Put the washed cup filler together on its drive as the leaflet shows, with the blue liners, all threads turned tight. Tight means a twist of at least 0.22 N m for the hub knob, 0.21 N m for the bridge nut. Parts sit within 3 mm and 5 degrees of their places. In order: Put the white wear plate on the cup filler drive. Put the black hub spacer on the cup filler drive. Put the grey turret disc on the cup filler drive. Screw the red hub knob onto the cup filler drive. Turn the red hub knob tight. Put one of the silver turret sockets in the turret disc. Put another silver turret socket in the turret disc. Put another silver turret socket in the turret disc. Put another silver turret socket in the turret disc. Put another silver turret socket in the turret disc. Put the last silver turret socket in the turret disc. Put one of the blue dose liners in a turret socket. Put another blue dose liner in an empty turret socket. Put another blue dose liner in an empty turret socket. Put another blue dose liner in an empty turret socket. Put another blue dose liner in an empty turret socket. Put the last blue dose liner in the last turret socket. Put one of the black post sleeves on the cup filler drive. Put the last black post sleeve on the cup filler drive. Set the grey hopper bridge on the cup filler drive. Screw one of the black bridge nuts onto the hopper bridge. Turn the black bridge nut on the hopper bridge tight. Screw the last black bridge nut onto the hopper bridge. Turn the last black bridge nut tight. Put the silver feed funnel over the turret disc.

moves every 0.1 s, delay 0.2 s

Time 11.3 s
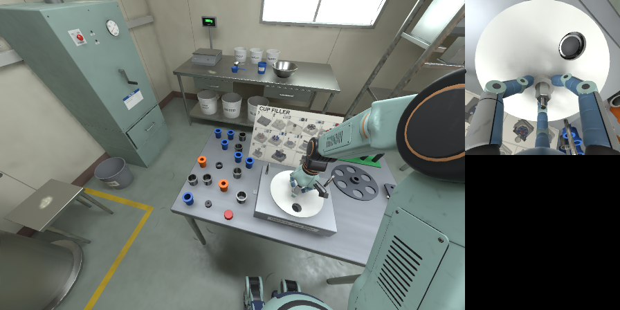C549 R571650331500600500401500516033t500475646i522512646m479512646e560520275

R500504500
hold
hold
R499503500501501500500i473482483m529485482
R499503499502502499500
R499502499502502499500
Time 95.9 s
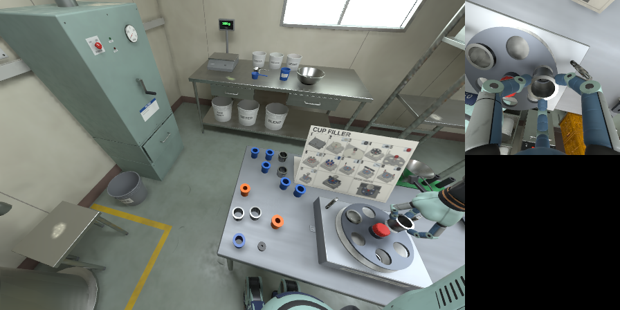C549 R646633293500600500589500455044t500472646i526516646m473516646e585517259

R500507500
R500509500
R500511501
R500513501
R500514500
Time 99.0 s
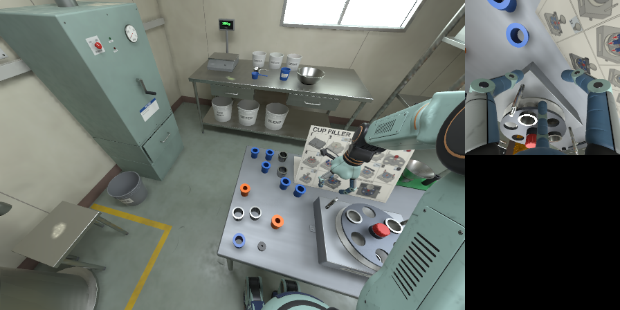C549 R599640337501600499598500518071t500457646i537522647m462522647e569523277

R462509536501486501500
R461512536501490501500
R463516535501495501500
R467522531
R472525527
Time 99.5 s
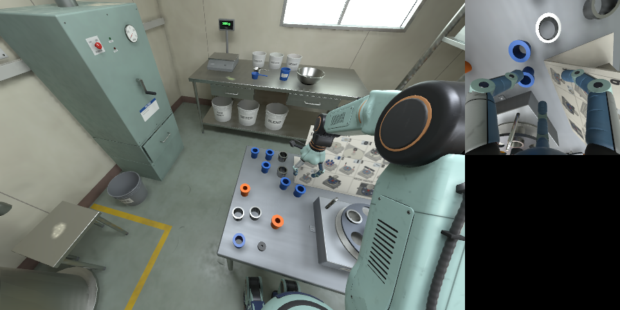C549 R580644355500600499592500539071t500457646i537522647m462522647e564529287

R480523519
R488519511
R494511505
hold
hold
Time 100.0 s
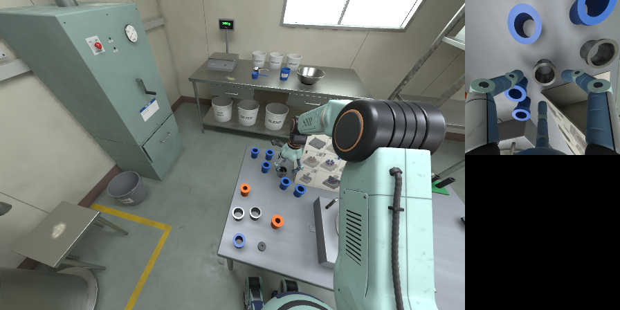C549 R567656368500600499591501541071t500457646i537522647m462522647e559541298

hold
R501504501
R502509502
R502513502
R501514502
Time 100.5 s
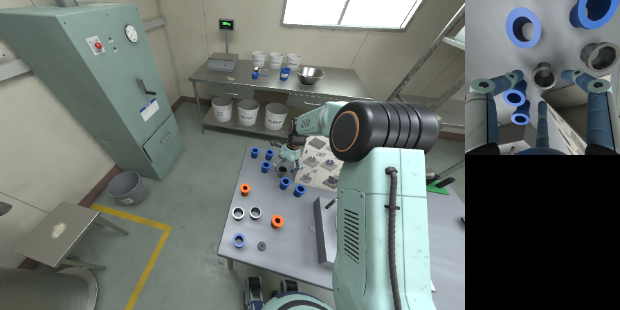C549 R566657368499600500591501541071t500457646i537522647m462522647e559541299

R500512501
R500508501
R500504500
hold
R500500500
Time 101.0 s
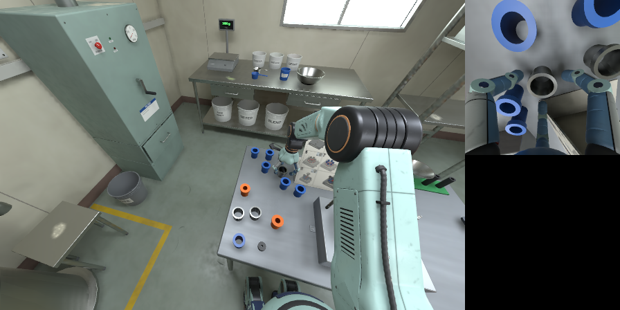C549 R567664369499600500591501541071t500457646i537522647m462522647e560545301

hold
Rt500506500i495497500m505497500
Rt500512500i490494500m511494500
Rt500512500i490494500m511494500
Rt500511500i490494500m511494500
Rt500505499i493496498m507496498
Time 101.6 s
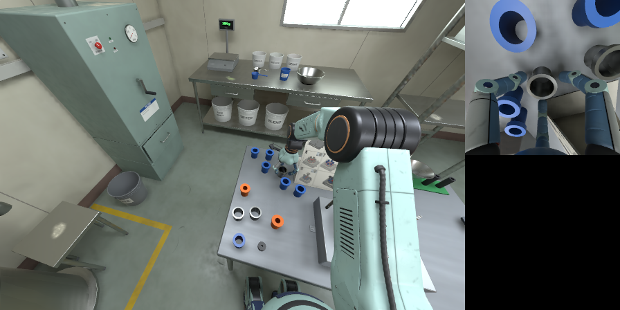C549 R567664369499600500591501541056t500465647i531518647m469518647e560545301

Rt500514495i482489492m518489492
Rt500523489i471483483m529483483
Rt500524488i470483482m530482482
R500498500i471484484
R500493500t500523490
R501486499500499500500
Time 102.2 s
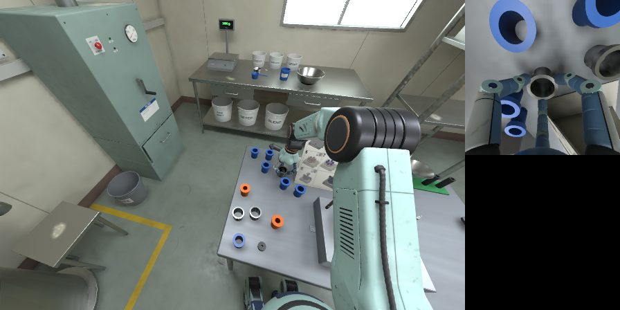C549 R567664369499600500591501541044t500470646i526515646m473516646e560545301

R503475497500498500500
R506466494500496500500
R513462486500495500500
R522462479500495500500
R529469472499495500500
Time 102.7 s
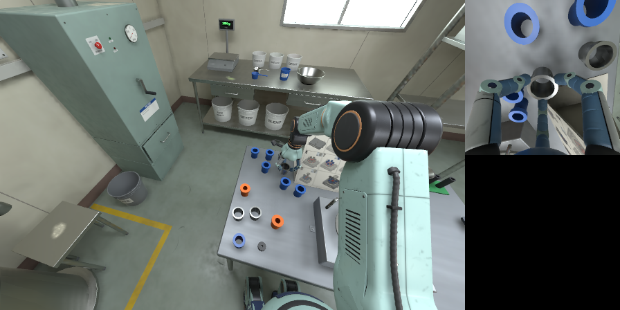C549 R569652367499600500589500545044t500470645i526515646m473516646e561536294

R534478468499494500500
R536485465499494500500
R537489464499494500500
R538491464500494499500
R538491464500495499500
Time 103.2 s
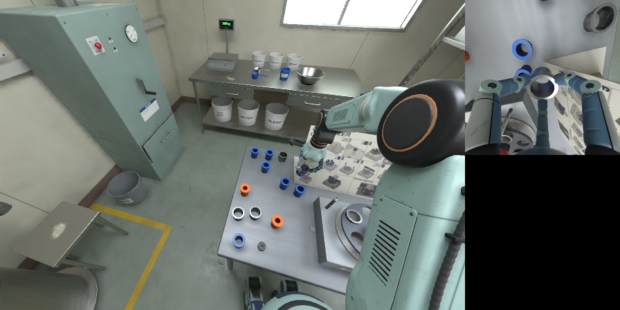C549 R586639350499600500584501554044t500470645i526515646m473516646e566524280

R538491464499495500500
R537491465499494500500
R538492465499494499500
R538492464499494499500
R537493465499495500500
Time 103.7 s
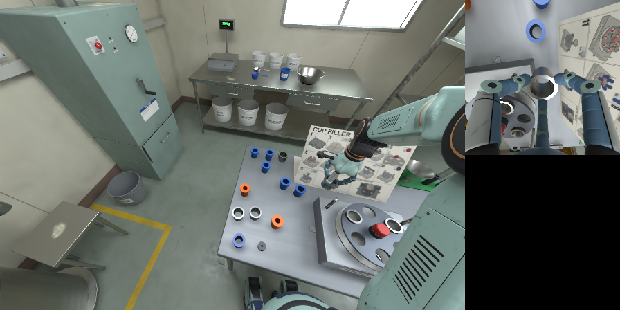C549 R606634331499600500578500563044t500470645i526515646m473516646e571518269

R537495465499495500500
R536497466500495499500
R533501469500495499500i471485484
R525504477499496500500
R517505484499497500500
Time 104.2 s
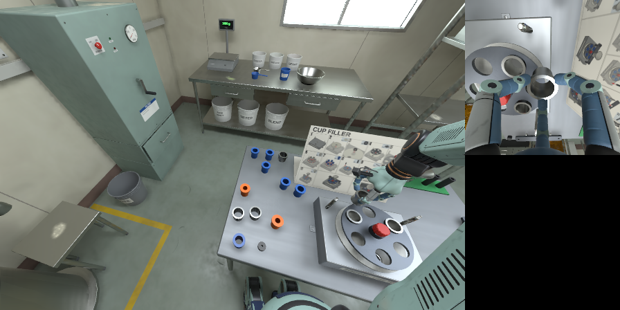C549 R626631312500600501571500570044t500470645i526515646m473516646e576516262

R509503492
hold
hold
hold
hold
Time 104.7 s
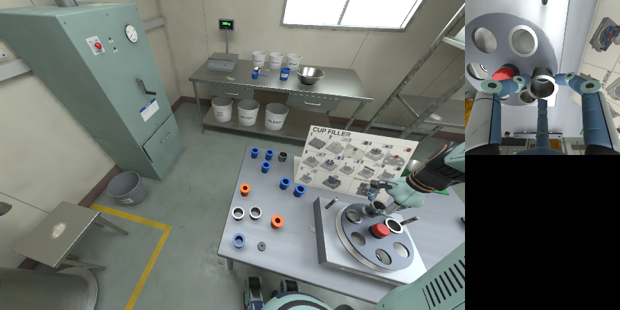C549 R633633306499600500569501573044t500470645i526515646m473516646e579517262

hold
R499502501500500499500
R499504501499500498500
R499505501
R500506501
R500507500
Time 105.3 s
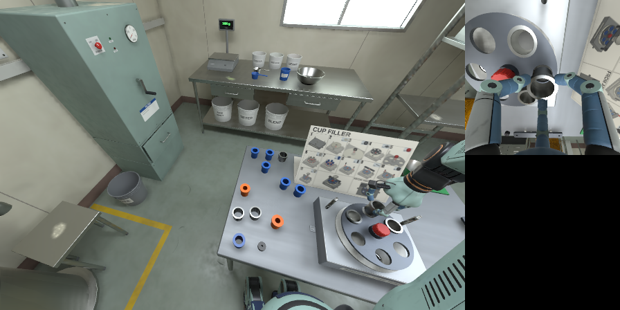C549 R632634306501600499569500573044t500470645i526515646m473516646e579517262

R500507499
R500509499
R500511500
R500512500
R499512500
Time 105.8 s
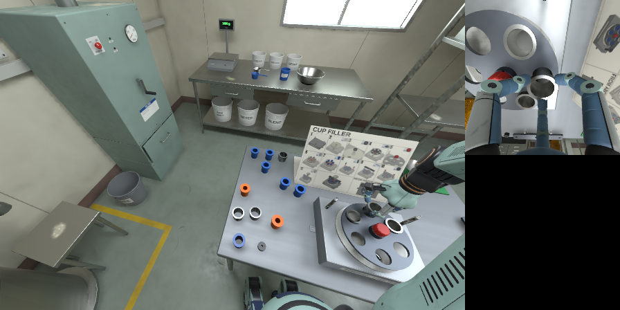C549 R632638306501600499569500573044t500470645i526515646m473516646e580518264

R499510500
R500506500
R500503500
hold
hold
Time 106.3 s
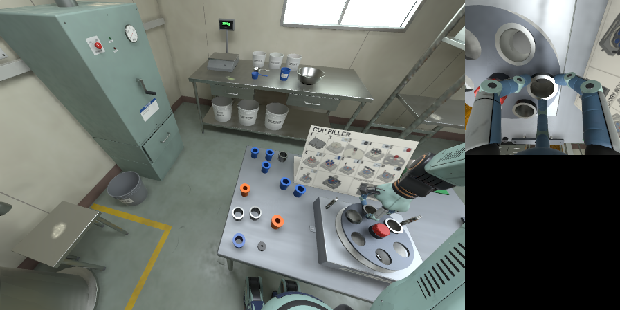C549 R632644306501600499569500573044t500470645i526515646m473516646e583520266

Rt500517494i478488490m523485488
R500499500t500506498i492496497m509495497
R500498500t500499500i501500500m499501500
R500497500t500497500i503501500m498502500
R500494500t500496500i504502500m496502500
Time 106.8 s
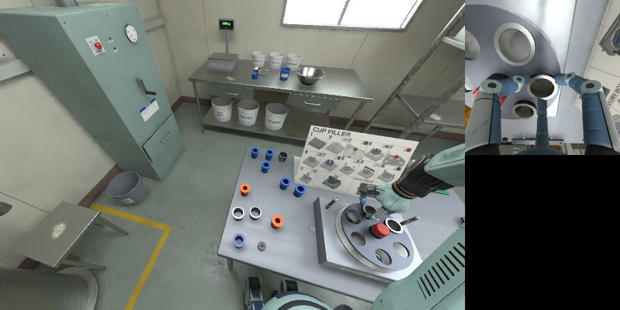C549 R632644306501600499569500573047t500469646i527516646m472516647e583520266

R500489500t500488500i510506500m490506500
R499480500t500490501m492505500
R495471500
R483466501500499500500i503501501m498501500
R470468501
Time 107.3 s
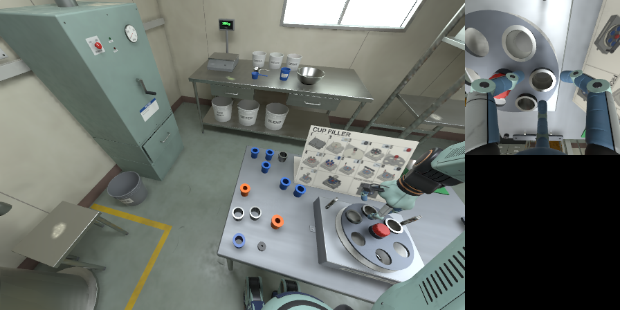C549 R632637306501600499569500573068t500458646i536521646m463521647e580518264

R458480502500499501500
R452494502500499501500
R449504502
R449510503500499501500
R449512503
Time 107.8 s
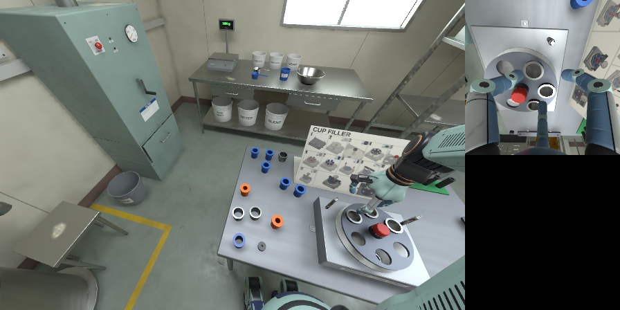C549 R612626307502600499567499574071t500457647i538521647m462522647e567511255

R449512502500499501500
R449512502
R448512503500499501500
R449512503
R448513503501499502500
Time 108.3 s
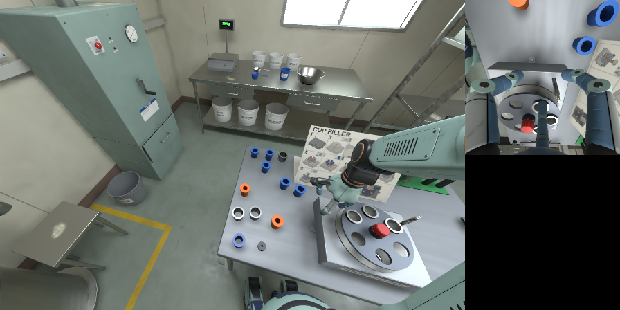C549 R582633309502600499566500575071t500457647i538521647m462522647e558509251

R449512503
R449512502500499501500
R448513503500499501500
R449515503
R451518503500499502500
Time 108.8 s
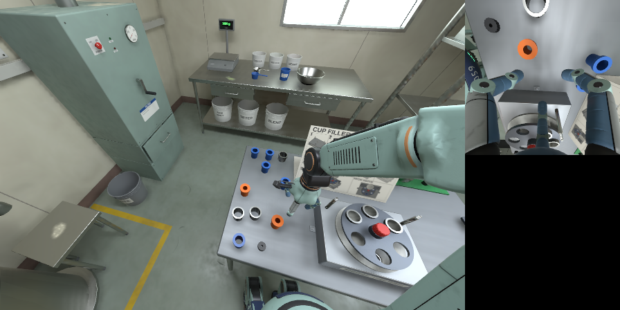C549 R556639310502600499565500576071t500457647i538521647m462522647e554509253

R453522503500498502500
R457526503
R463528503
R474525502
R484519501
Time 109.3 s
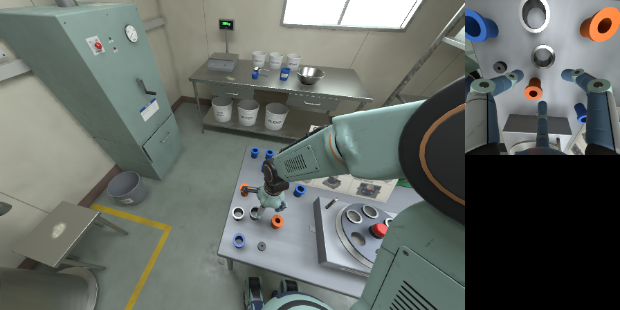C549 R532650312501600499563500577071t500457647i538521647m462522647e547514264

R493510500
R498503500
hold
hold
R499508502500499500500
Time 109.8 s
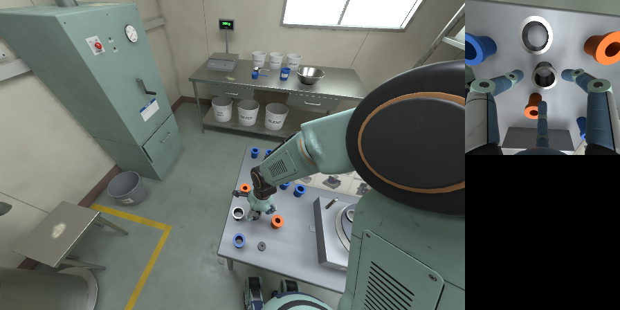C549 R526657312500600499563501577071t500457647i538521647m462522647e542518272

R499516504
R499517504
R500513502
R500508500
hold
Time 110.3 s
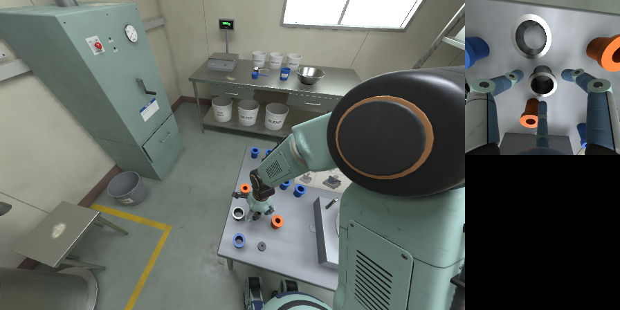C549 R525663313500600499563501578071t500457647i538521647m462522647e541522277

hold
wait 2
Rt500506500i494497500m505497500
Rt500512500i489494500m510494500
Rt500512500i489494500m510494500
Rt500511500i490494500m511494500
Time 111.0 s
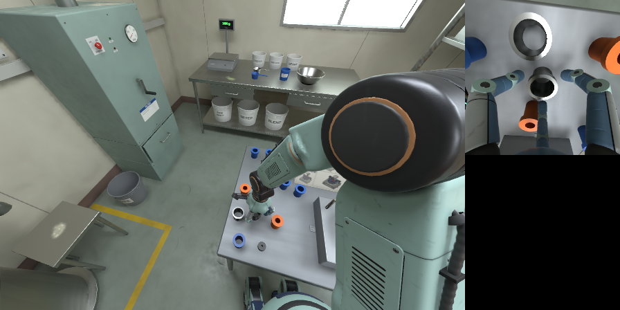C549 R525664313500600499563501578065t500460647i535520647m465520647e541522278

Rt500507498i492495497m508495498
Rt500515494i481489491m518489492
Rt500524489i470483483m529483484
Rt500526488i469482482m530482482
R500498500i470482483
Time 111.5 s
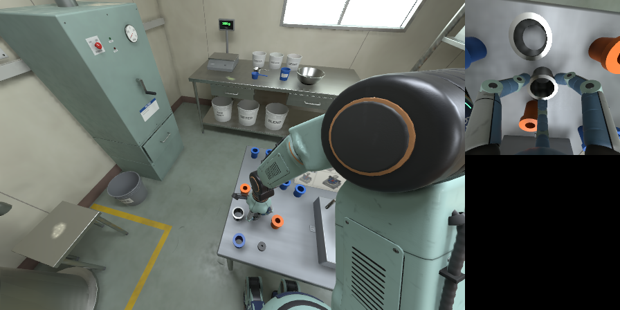C549 R525664313500600499563501578045t500470646i526515646m473515646e541522278

R500493500t500524489
R502485499m529482483
R508475498
R516468497
R529468495
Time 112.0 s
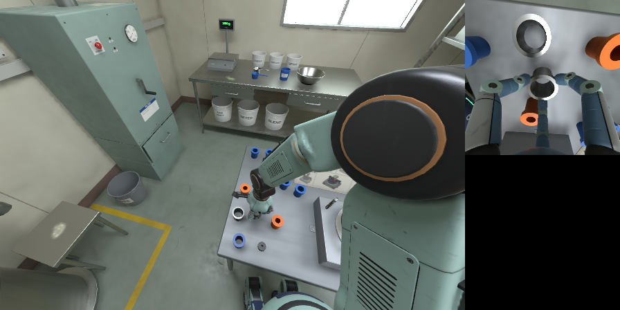C549 R526659313500600499563500578044t500470646i526515646m474516646e542520275

R541472493
R548478492
R551482491
R551486491
R551488489
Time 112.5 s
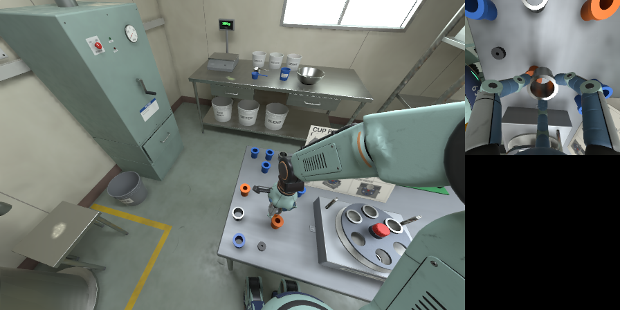C549 R548643309499600500563501578044t500470646i526515646m474516646e552511257

R551488486
R551487483
R550487480
R548488477
R546488474
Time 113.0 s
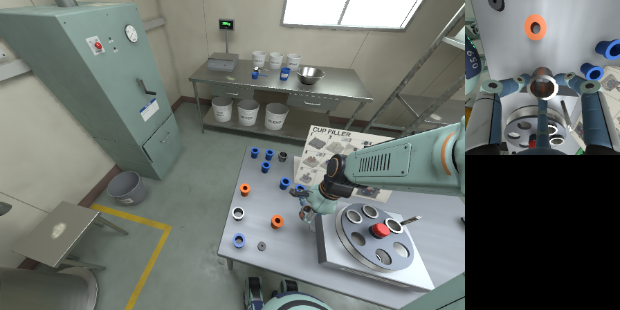C549 R575637301499600500563501578044t500470646i526515646m474516646e556508247

R545488471i471481483
R544489469
R543490468
R543491469
R544494469
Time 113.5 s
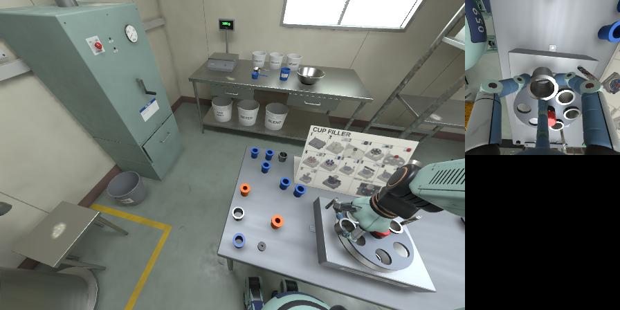C549 R597631287499600500563500578044t500470646i526515646m474516646e556506242

R543500471
R540506474m528481483
R531510481
R521511488
R511508495
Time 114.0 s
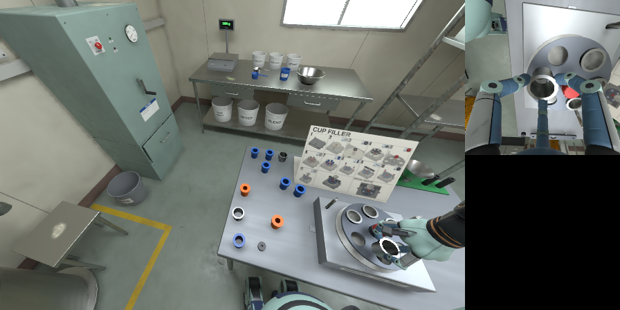C549 R619631272499600500563500578044t500470646i526515646m474516646e561507243

hold
hold
hold
R500502500
R500504500499500500500
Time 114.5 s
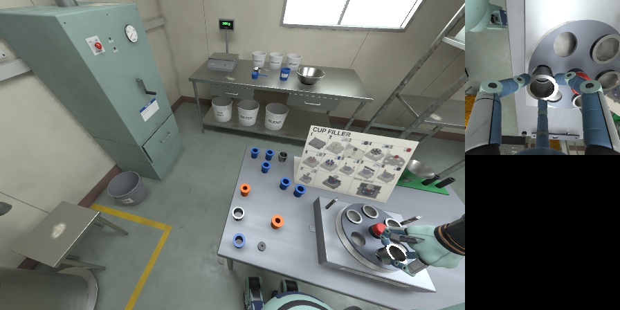C549 R623633270500600500563500578044t500470646i526515646m474515646e566508246

R500505500
R500505500
R500506500
R500507500m527480483
R500509500
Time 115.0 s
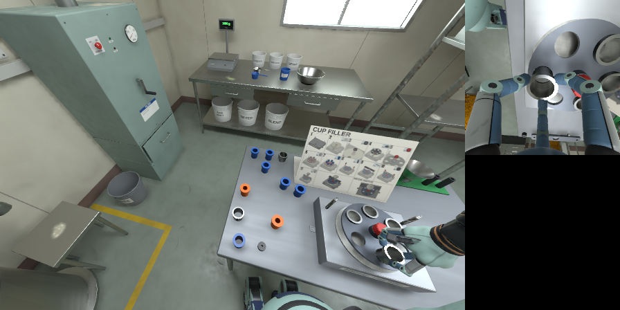C549 R623636270500600499563501578044t500470646i526515646m474515646e568509247

R500511500
R499511500
R499511500
R500509500
R500507500
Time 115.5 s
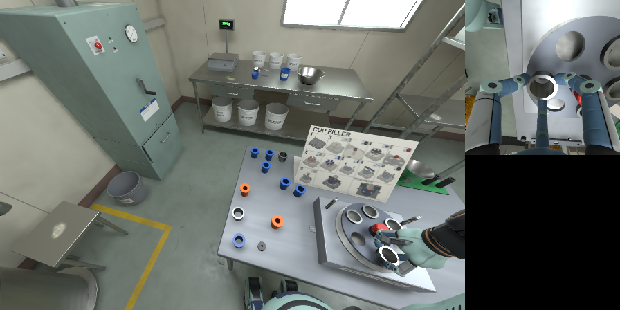C549 R623641270500600499563501578044t500469646i526515646m474515646e572510249

hold
hold
Rt500525489i473481484m528482484
hold
R500500500t500520492i479485489m522486489
Rt500507498i492495497m508495497
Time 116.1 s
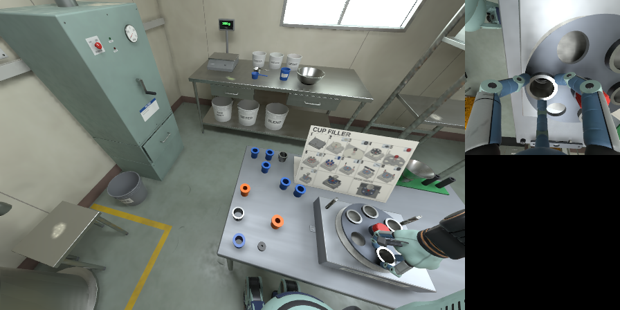C549 R623644270500600499563501578044t500469646i526515646m473514646e574511250

R500499500t500499500i501501500m499500500
Rt500497500i502502500m497501500
R500498500t500495500i504502500m496502500
R500494500t500488500i511506500m490506500
R498489501t500490500i510505500
R491483504t500494500i506504500m494504500
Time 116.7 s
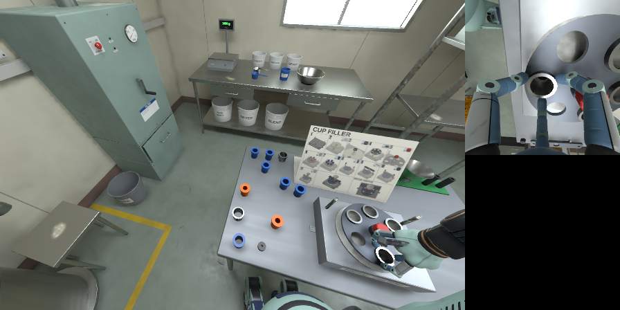C549 R623643270500600499563501578054t500464646i529517646m470517646e574511250

R483480510t500499500
R470487518
R459496525500501500500
R455503528
R454507528
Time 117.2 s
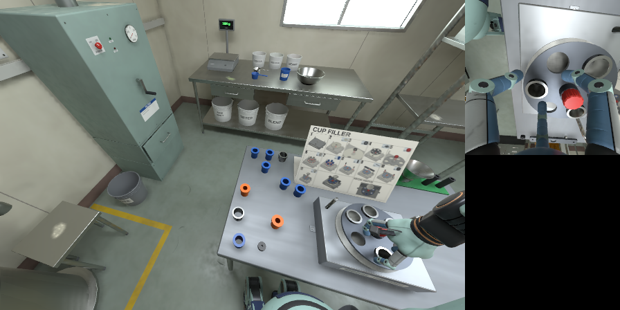C549 R611635277501600498563501578071t500456646i537522646m462521646e562508245

R454509528
R454510527501501501500
R453510526
R452509525
R451509523
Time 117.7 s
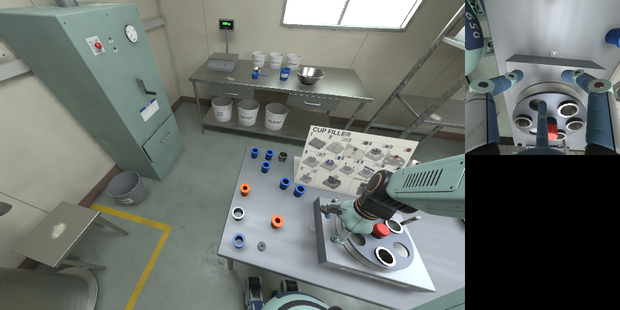C549 R588639291501600498564501577071t500456646i537522646m462521646e558508246

R450510520501501502500
R448510517
R447510514
R447510511
R447510509501501501500
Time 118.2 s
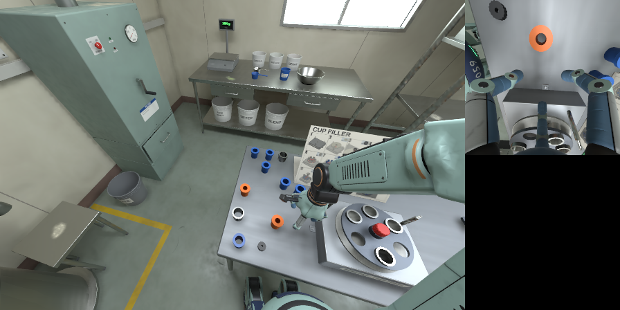C549 R561644302501600499565501576071t500456646i537522646m462521646e555509253

R446510508
R446510507
R447510508
R447511508
R449513508
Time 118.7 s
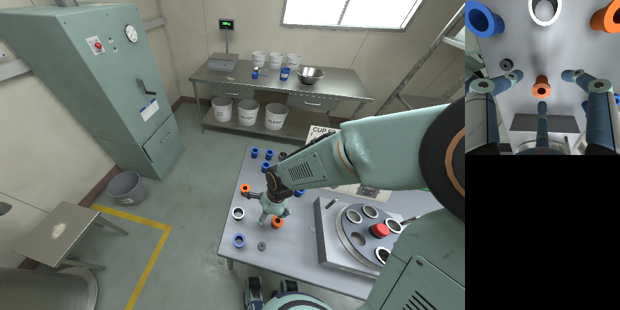C549 R532650306501600499565500576071t500456646i537522646m462521646e548512261

R453513508500501501500
R463512508
R476510507
R488506504
hold
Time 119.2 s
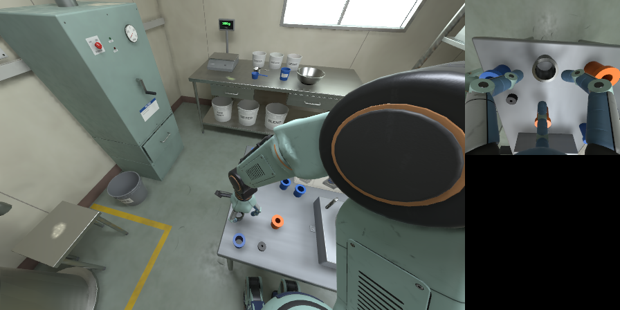C549 R508656311501600499566500575071t500456646i537522646m462521646e535520272

hold
hold
R499508502
R499515503
R499517503
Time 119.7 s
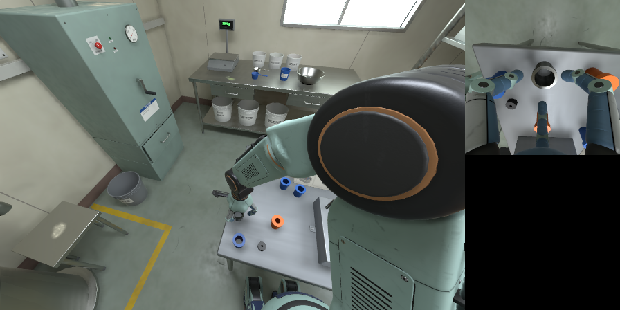C549 R507657312500600499566500575071t500456646i537522646m462521646e534520273

R499514502
R500508500
hold
hold
hold
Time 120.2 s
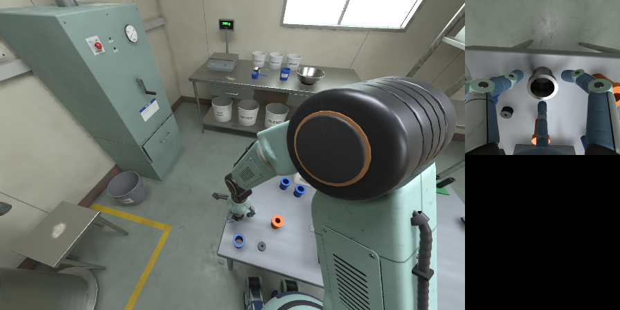C549 R507664312500600499566500575071t500456646i537522646m462521646e531524278

Rt500512500i490494500m510495500
hold
Rt500512500i490494500m510495500
Rt500501500i499500500m501500500
Rt500507497i492495497m509495497
Rt500517493i480488491m520488491
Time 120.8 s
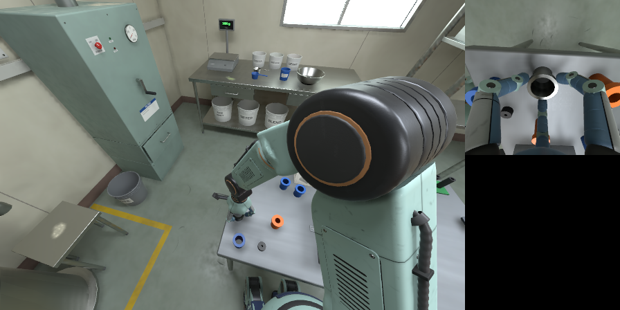C549 R507664312500600499566500575049t500468647i528517646m471517646e531524278

Rt500525489i470482483m530482484
hold
R500496500i471483484m528485485
R500490500
R506483498
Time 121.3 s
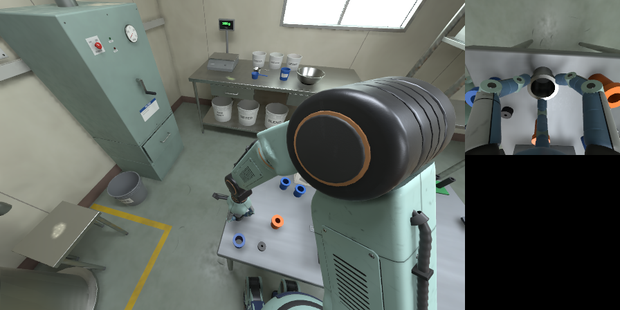C549 R507664312500600499566500575045t500470645i526516645m474515645e531524278

R516477495
R528475492
R538477489500501500500
R544481487500501500500
R547484486
